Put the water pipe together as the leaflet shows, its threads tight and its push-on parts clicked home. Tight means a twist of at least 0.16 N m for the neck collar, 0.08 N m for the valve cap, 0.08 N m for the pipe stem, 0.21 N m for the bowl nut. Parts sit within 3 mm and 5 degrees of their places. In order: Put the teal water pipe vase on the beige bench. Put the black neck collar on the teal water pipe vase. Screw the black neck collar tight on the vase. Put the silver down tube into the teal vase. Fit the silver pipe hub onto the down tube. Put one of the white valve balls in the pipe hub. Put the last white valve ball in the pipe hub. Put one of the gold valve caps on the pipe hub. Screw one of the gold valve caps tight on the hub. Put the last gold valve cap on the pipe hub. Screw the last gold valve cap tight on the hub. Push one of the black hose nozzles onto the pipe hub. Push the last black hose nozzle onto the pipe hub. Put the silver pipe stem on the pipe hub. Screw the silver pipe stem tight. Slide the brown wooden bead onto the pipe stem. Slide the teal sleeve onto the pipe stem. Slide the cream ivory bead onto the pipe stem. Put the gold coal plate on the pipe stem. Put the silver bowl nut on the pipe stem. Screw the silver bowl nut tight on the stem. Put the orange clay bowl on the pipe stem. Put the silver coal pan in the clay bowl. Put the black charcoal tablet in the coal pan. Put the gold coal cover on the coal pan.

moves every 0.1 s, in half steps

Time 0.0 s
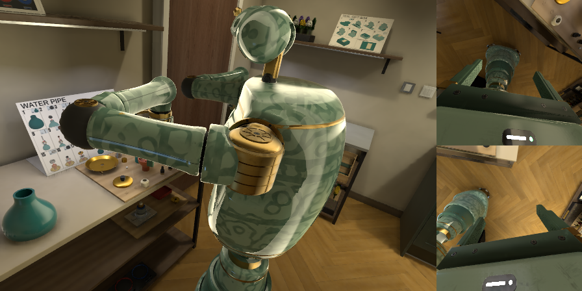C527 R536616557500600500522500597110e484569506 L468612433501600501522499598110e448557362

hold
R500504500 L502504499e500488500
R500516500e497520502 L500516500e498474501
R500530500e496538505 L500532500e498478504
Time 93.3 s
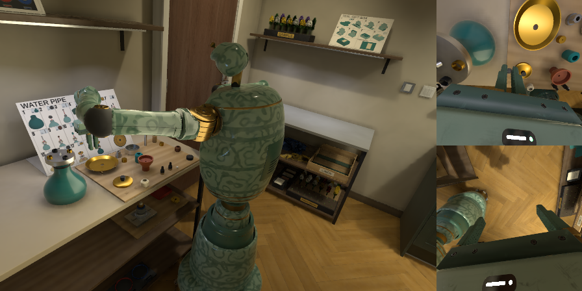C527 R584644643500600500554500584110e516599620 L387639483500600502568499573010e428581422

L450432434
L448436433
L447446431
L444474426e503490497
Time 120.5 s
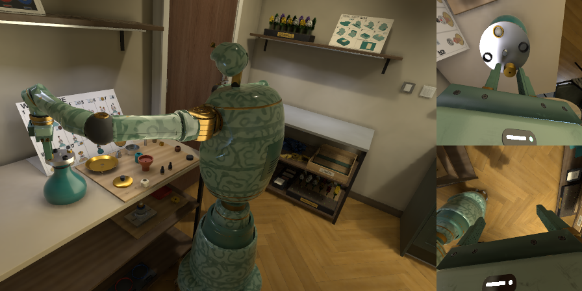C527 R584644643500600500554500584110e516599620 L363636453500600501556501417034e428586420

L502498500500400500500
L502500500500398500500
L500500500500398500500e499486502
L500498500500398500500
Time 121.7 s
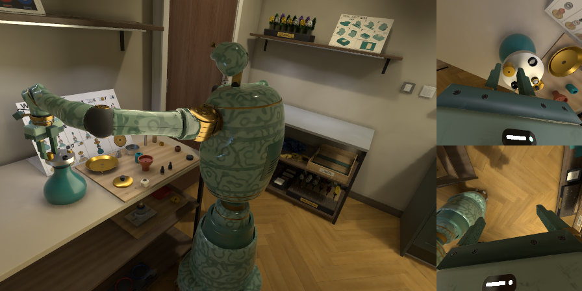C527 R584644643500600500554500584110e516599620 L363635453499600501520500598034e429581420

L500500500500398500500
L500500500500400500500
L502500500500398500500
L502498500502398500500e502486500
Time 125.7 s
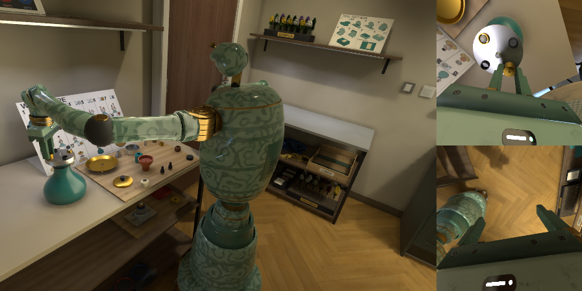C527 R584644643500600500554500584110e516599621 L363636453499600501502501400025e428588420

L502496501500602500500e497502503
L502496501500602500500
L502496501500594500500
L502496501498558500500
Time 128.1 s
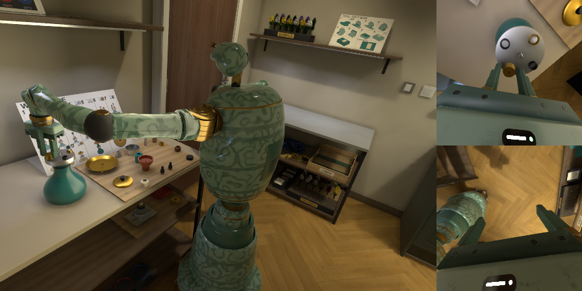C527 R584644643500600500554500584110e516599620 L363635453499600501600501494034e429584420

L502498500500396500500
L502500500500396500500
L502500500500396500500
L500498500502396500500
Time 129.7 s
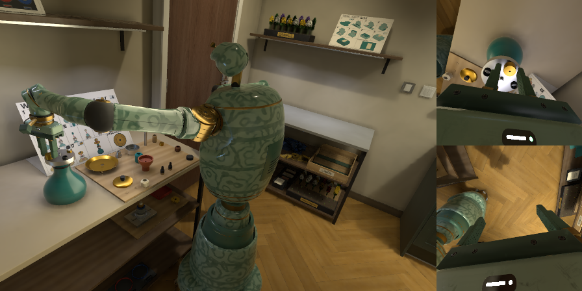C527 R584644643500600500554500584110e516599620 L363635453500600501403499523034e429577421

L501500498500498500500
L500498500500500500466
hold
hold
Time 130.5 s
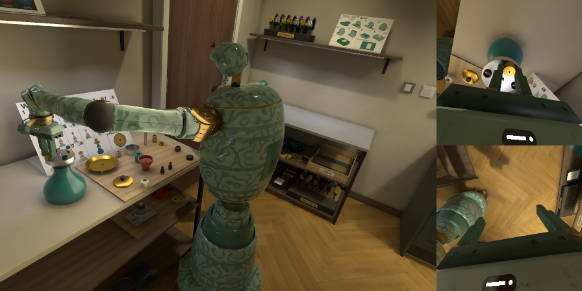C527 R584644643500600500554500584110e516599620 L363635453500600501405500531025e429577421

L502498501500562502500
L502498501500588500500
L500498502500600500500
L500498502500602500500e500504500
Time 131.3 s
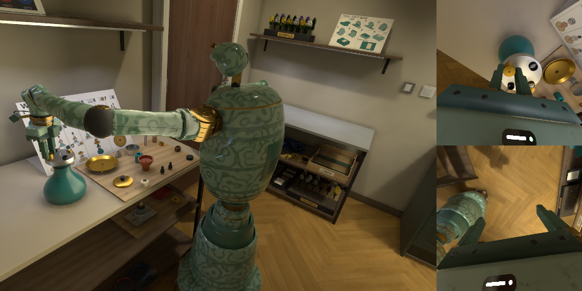C527 R584644643500600500554500584110e516599620 L363636453500600500519500598025e429581420

L500498502500602500500
L500498502500602500500e500504500
L500498502500600500500
L500498502500600500500
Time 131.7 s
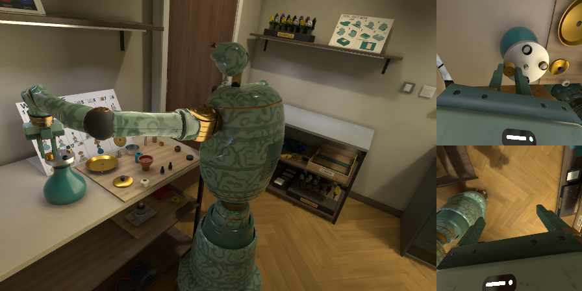C527 R584644643500600500554500584110e516599620 L363636452500600500582500557025e429582420

L500498502500602500500
L500498502500602500500
L501498504500602500500
L501498504500602500500e502502500
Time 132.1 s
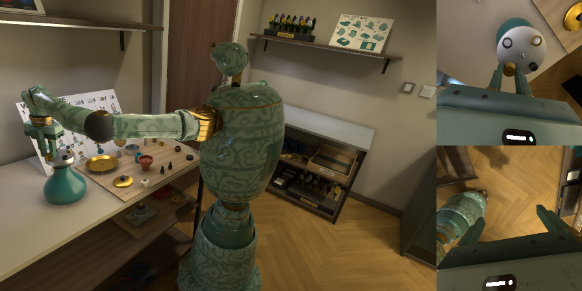C527 R584644643500600500554500584110e516599620 L363636452500600500598500482025e429585420

L501498504500602500500
L501496504500602500500
L501496504500602500500
L501496504500600500500
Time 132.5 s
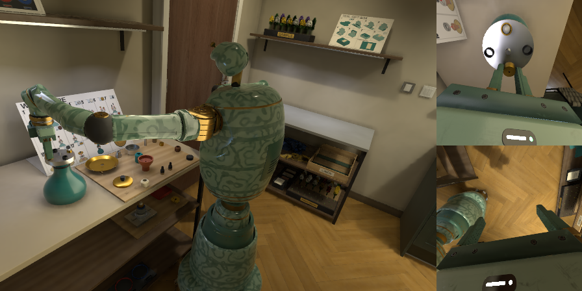C527 R584644643500600500554500584110e516599620 L363636453499600500557501418025e428586420

L502496501500602500500
L502496501500602500500
L502496501500602500500
L502496501500602500500e498500500
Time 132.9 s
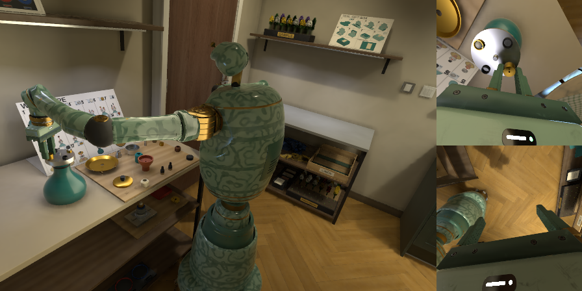C527 R584644643500600500554500584110e516599620 L363636453499600501483501401025e429588420

L502496501500602500500
L502496501500594500500
L502496501500558500500
L502496501500520500500
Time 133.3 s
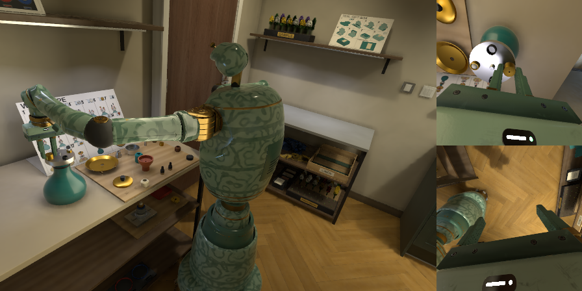C527 R584644643500600500554499584110e516599621 L363636453499600501434501425025e428589420

hold
hold
L502496501500500500510
L502496501500500500509
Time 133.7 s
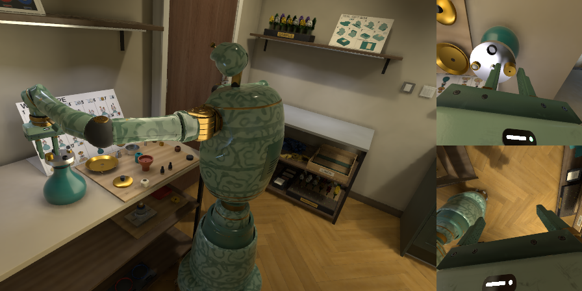C527 R584644643500600500554500584110e516599620 L363636453499600501434501425035e428589420

hold
hold
L500500498500474500500
L500500498500432500500
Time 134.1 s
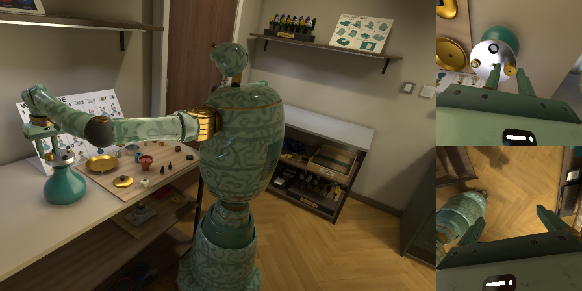C527 R584644643500600500554500584110e516599620 L363636453499600501446501416034e428589420

L502498500500404500500
L502498500500398500500
L502500500500396500500
L500500500500394500500e499486502
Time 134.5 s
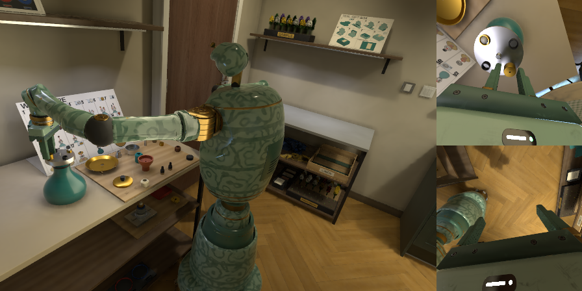C527 R584644643500600500554500584110e516599620 L363636453500600501521501402034e428588420

L500500500500396500500
L502498500500396500500
L501498498500396500500
L500498498500396502500
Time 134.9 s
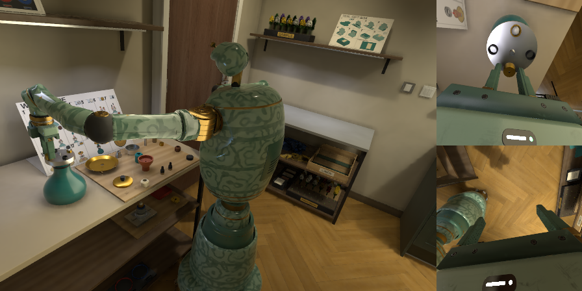C527 R584644643500600500554500584110e516599620 L363636453500600500585501447034e428585420

L502500500500396502500
L502500500502396500500
L502498500502396500500e500488500
L500498500500396500500
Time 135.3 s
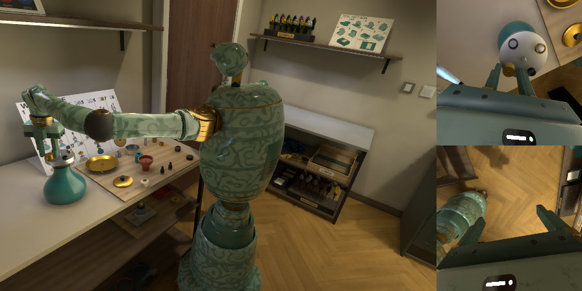C527 R584644643500600500554500584110e516599620 L363636453499600501597501524034e429584420

L500498500500396500500
L500498500502396500500
L502500500502396500500
L502500500500396500500e499488502
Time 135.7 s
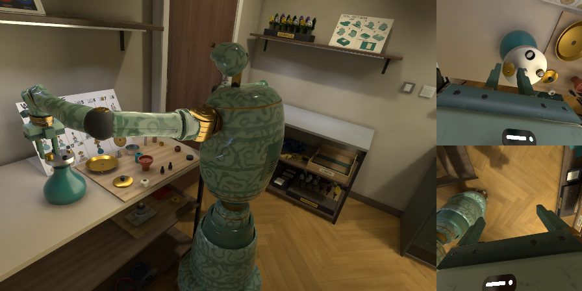C527 R584644643500600500554500584110e516599620 L363636453499600501550500586034e429582420

L502498500500396500500
L502498500500396500500
L502500500500394500500
L500500500502396500500
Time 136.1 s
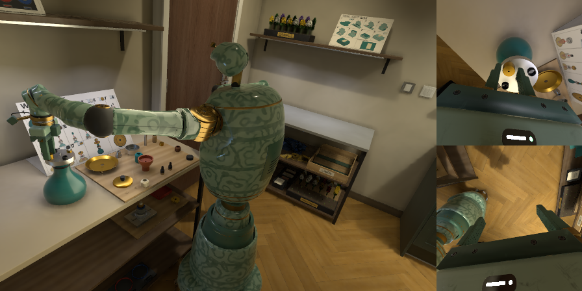C527 R584644643500600500554500584110e516599620 L363636453500600501473499596034e429580420

L500498500502396500500e500486502
L502498500500396500500
L502498500500398500500
L502500500500398500500
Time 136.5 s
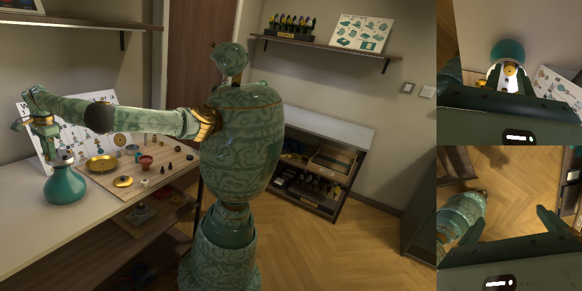C527 R584644643500600500554500584110e516599620 L363636453500600501412499548034e429578421

L500500500500420500500
L500498500500462500500
L501498498500490500500
L501500498
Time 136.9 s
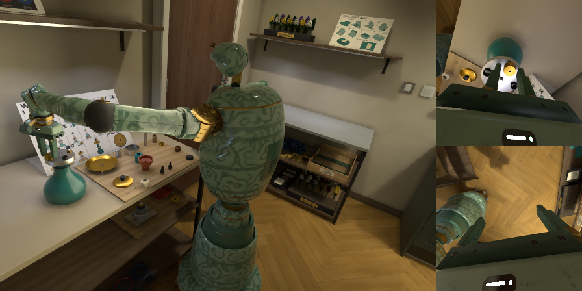C527 R584644643500600500554500584110e516599620 L363636453500600501403500522034e429577421

L500500500500502502466
hold
L502498500500500500500
hold
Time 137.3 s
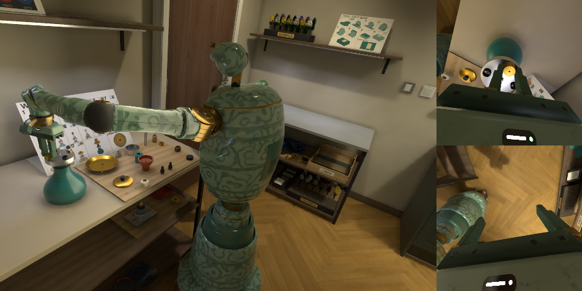C527 R584644643500600500554500584110e516599620 L363636453499600501403499523025e429577421

L502498500500508500500
L502498500500524500500
L502498500500548500500
L502498500500574500500e498502500
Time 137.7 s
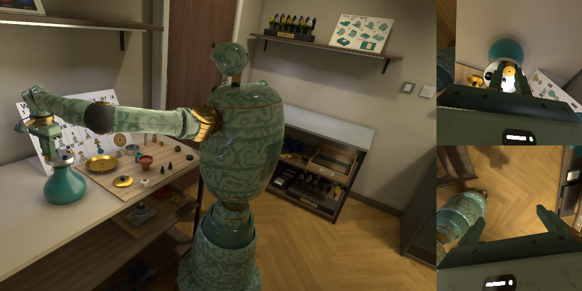C527 R584644643500600500554500584110e516599620 L363636453499600501413499549025e429578420

L502498500500592500500
L500498500500596500500
L500498500500596500500
L500498500500596500500
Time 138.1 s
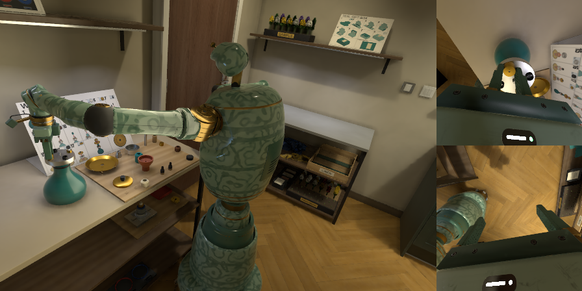C527 R584644643500600500554500584110e516599620 L363636453500600501467499595025e429580420

L500498500500598500500
L500498500500598500500e500504500
L500498502500598502500
L500498502500598502500
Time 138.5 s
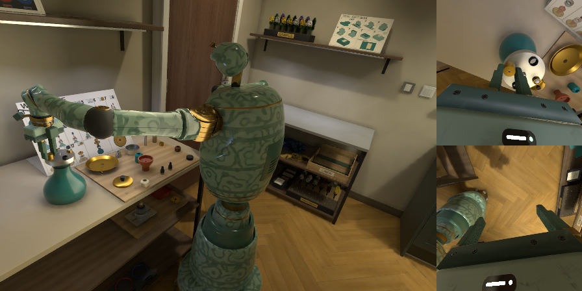C527 R584644643500600500554500584110e516599620 L363636452499600501541499591025e429581420

L500498502500598500500
L500498502500596500500
L500498502500596500500
L500498502500598500500e502502500
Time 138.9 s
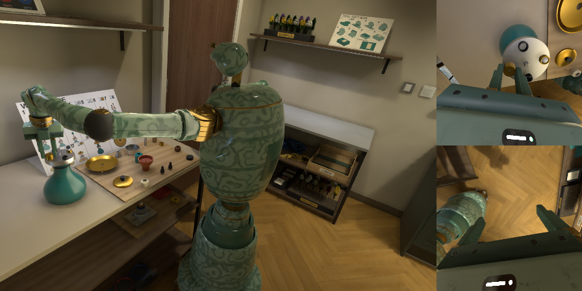C527 R584644643500600500554500584110e516599620 L363636452500600501592500540025e429584420

L501498504500598500500
L501498504500598500500
L501498504500598500500
L501496504500598502500
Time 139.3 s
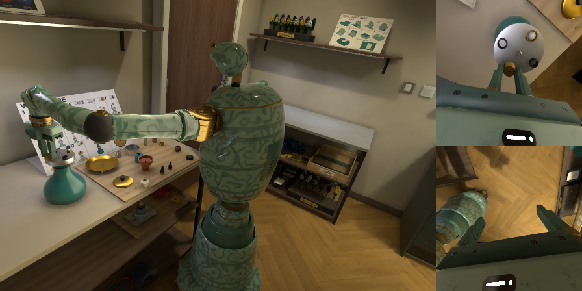C527 R584644643500600500554500584110e516599620 L363636452500600500594500466025e429585420

L501496504500598502500
L501496504500598500500
L503496503500598500500e500502500
L503496503500596500500
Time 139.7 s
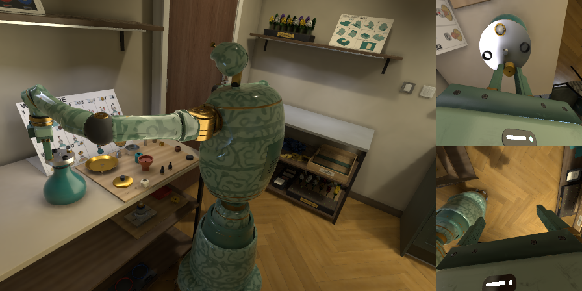C527 R584644643500600500554499584110e516599620 L363636452499600500546501411025e428586420

L503496503500586500500
L503496503500570500500
L502496501500554500500
L502496501500542500500
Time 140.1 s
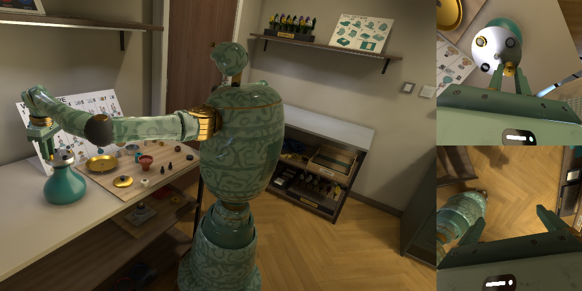C527 R584644643500600500554500584110e516599620 L363636453499600501499501400025e428588420

L502496501500534500500
L502496501500528500500
L502496501500520500500
L502496501500510500500
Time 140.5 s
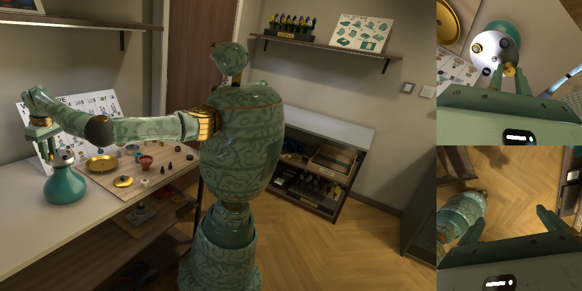C527 R584644643500600500554500584110e516599620 L363636453499600501481501402025e428588420

hold
L502496501
hold
L502496501500502500510
L502496501500502500509
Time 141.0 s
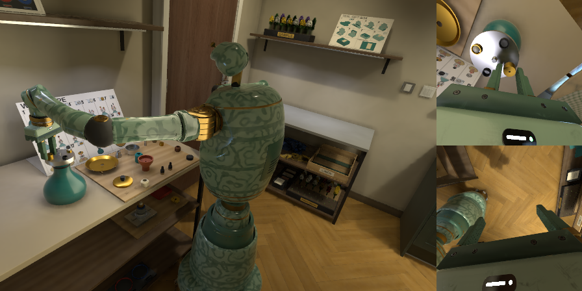C527 R584644643500600500554500584110e516599620 L363636453499600501480501402035e428588420

hold
hold
hold
hold
hold
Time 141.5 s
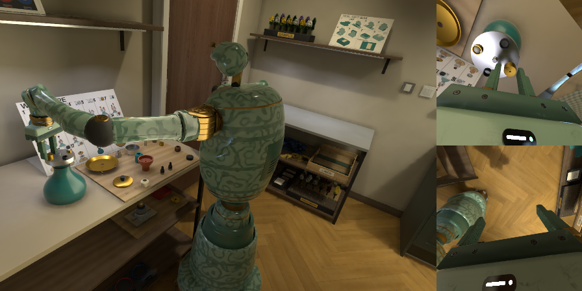C527 R584644643500600500554500584110e516599620 L363636453499600501480501402034e428588420

L502480500
L503462503500498500500
L510462516500492500500
L518472530500484500500
